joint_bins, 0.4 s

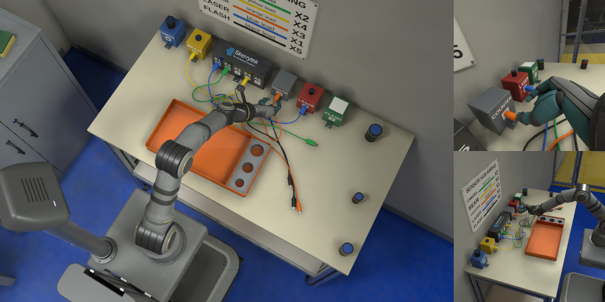R joints -7 38 -7 95 86 -32 7, 661 -82 87, 78 5 -62, 7 -100 0, 15, tips 13 20 105, 13 59 105, 5 36 62. Torso joints 533. Base. Camera -31 -352 1619, 28 20 -94, 50 -87 -3

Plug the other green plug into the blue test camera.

128 142 130 111 166 86 126 46 128 128 128 128 128 128 128 128 128 128 128 128 128
